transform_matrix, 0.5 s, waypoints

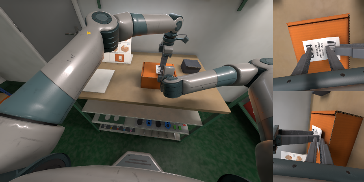R 627 -116 125, 91 -2 -42, -42 1 -91, 10. L 692 -117 121, 3 0 -100, -100 2 -3, 47. Base. Head 6 49. Camera 133 6 497, 65 7 -75, 10 -100 0
right matrix: -0.023 -0.422 0.906 0.627 -1.000 0.009 -0.022 -0.116 0.001 -0.906 -0.422 0.125; gripper: 0.010
left matrix: -0.024 -0.999 0.034 0.692 -1.000 0.024 -0.001 -0.117 0.000 -0.034 -0.999 0.121; gripper: 0.047
base: 0.000 0.000 0.000
head: 0.098 0.850

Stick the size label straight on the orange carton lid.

right matrix: -0.025 -0.710 0.703 0.606 -1.000 0.016 -0.020 -0.171 0.003 -0.704 -0.711 0.174; gripper: 0.040
left matrix: -0.025 -0.999 0.039 0.679 -1.000 0.025 0.001 -0.117 -0.002 -0.039 -0.999 0.135; gripper: 0.046
